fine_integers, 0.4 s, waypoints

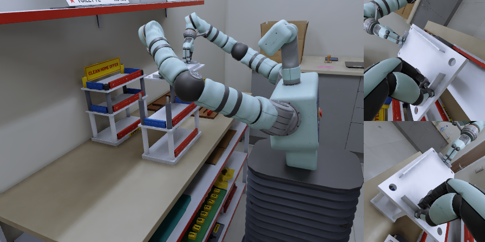R 548 -135 1230, 0 0 -100, 0 100 0, 0, tips 13 35 103, 17 44 104, 4 44 105. L 546 144 1230, 24 0 -97, 0 100 0, 0, tips 13 -34 103, 17 -44 103, 3 -44 105. Base. Camera -16 1094 1507, 41 -82 -40, -90 -43 -5
54833,-13536,122960,71,-31411,-1,0,1250,3453,10350,1743,4356,10450,366,4419,10468,54586,14366,122958,67,28958,36,0,1293,-3426,10347,1659,-4362,10298,309,-4357,10544,0,0,0

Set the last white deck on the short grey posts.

54767,-13691,123035,76,-31416,-26,13,1602,6548,8454,1557,2237,9226,405,3354,9807,54521,14279,123064,42,28955,82,0,1643,-6429,8596,1660,-2853,9487,468,-2851,9641,-945,7421,-5
